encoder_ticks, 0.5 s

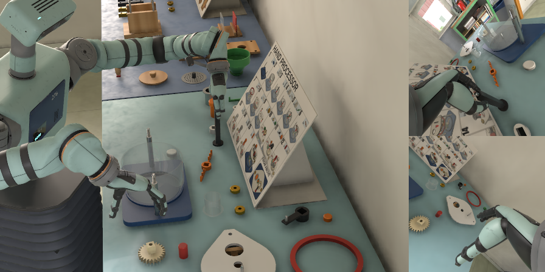R joints 100 99 -67 102 128 -76 25, 541 -348 231, 0 0 -100, 91 42 0, 81, tips 13 -10 103, 18 89 104, 3 89 105. L joints 53 67 -16 103 125 -97 4, 525 256 108, -1 0 -100, -43 90 0, 13, tips 13 -21 104, 13 -57 105, 5 -36 62. Torso joints 155. Base. Camera 1019 -1280 1082, -28 79 -55, 95 31 -4
3181,3175,1283,3207,3499,1186,2336,81,13,-10,103,18,89,104,3,89,105,2651,2814,1865,3223,3473,941,2096,13,13,-21,104,13,-57,105,5,-36,62,155,0,0,2048

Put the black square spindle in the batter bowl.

3181,3175,1283,3207,3499,1186,2336,81,13,-10,103,18,89,104,3,89,105,2651,2814,1865,3223,3473,941,2096,4,13,-26,104,13,-50,105,5,-36,62,155,0,0,2048
